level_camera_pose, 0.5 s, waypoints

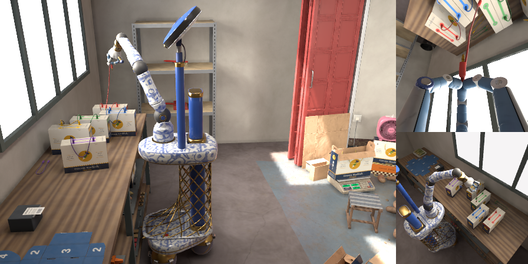R -646 465 2593, -49 76 43, -86 -33 -40, 0, tips 0 -8 133, 7 6 133, -6 4 132. Base. Camera 1039, 0 36 93, 100 1 0
R338616898451576543414467460000t500500500i500500500m500500500 B500500500

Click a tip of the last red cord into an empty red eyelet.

Rt500503498i496497497m501499499
